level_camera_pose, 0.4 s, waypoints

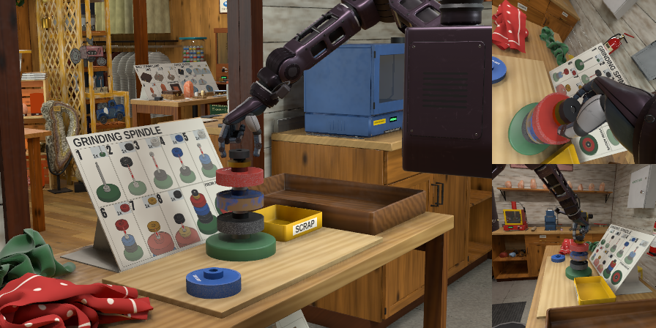R -17 239 1522, 1 100 0, -100 1 -1, 37, tips 13 5 104, 12 73 105, 5 36 62, -8 34 55, -18 33 50. Base. Camera 1325, 0 17 99, 100 2 0
R496560631501600500400501499037t500500500i500500500m500500500r500500500l500500500 B500500500

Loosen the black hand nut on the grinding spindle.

R496560631500600500423500564037t500499500m500500499
